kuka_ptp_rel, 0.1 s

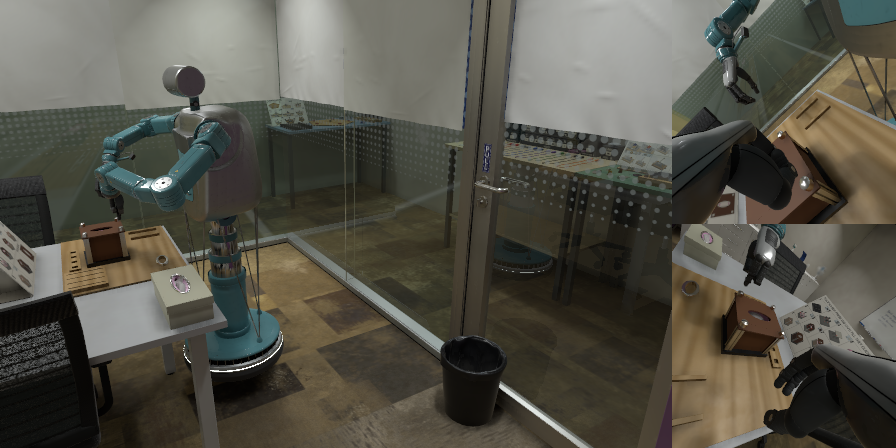R joints 74 75 -82 125 74 -46 6, 418 -249 951, 0 0 -100, 70 71 0, 30, tips 15 25 124, 24 69 126, 7 70 125. L joints 62 38 -64 109 83 -67 -29, 414 71 934, 0 0 -100, -1 100 0, 0, tips 29 -51 84, 17 -51 125, 6 -44 81. Torso joints 325. Base. Camera 530 2005 1517, -45 -82 -34, -87 49 -2

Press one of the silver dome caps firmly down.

R: GRIP(30.3)
L: SET_middle({middle_x 0.4, middle_y 0.0, middle_z -2.7})
